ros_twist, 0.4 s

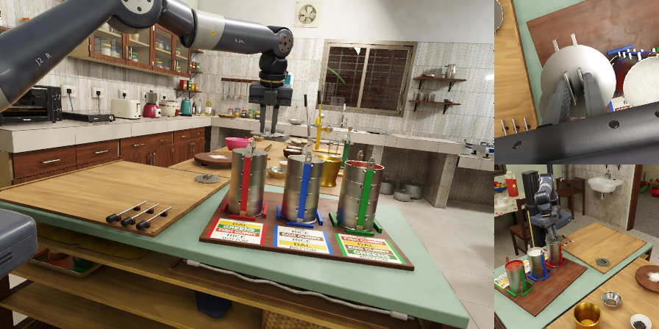R 499 -507 246, 26 -2 -97, -7 -100 0, 19. Base. Camera -315 -487 316, 98 3 -22, 5 -99 9

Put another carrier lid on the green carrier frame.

twist: {linear: {x: -0.001, y: -0.003, z: -0.001}, angular: {x: 0.00, y: 0.00, z: 0.00}}
gripper: {position: 0.008}
cmd_vel: {linear: {x: -0.050, y: -0.206}, angular: {z: 0.000}}
